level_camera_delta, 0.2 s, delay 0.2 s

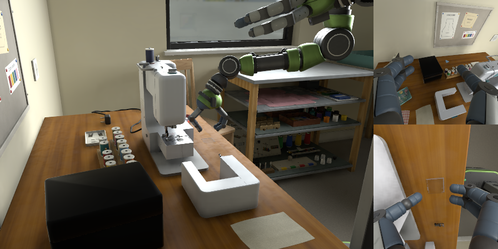R 78 396 1042, 0 100 0, 95 0 30, 48, tips 0 -33 130, 12 32 131, -12 32 131. L 108 13 562, -94 34 -3, -3 0 100, 86, tips 0 52 146, 12 -51 146, -12 -51 146. Base. Camera 433, 0 34 94, 100 0 0

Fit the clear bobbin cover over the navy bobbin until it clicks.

R501531501500501500500t500500500i500500500m500500500 L500500500500500500499t500500500i500500500m500500500 B500500500
